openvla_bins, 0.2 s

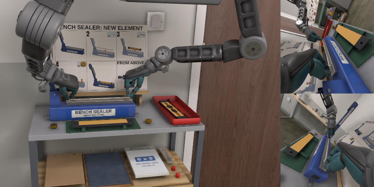R -44 2 1371, -24 90 36, -96 -18 -21, 0, tips 16 43 123, 17 54 126, 6 45 63, -10 43 56. L -296 13 1307, -19 58 79, -95 10 -30, 0, tips 15 -42 123, 16 -53 126, 7 -45 63, -11 -43 56. Base. Camera 504, 4 -95 -29

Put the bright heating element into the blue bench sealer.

128 130 128 128 128 128 0 128 128 128 128 128 128 128 128 128 128 128 128 128 131 128 128 128 128 0 128 128 128 128 128 128 128 128 128 128 128 128 128 128 128
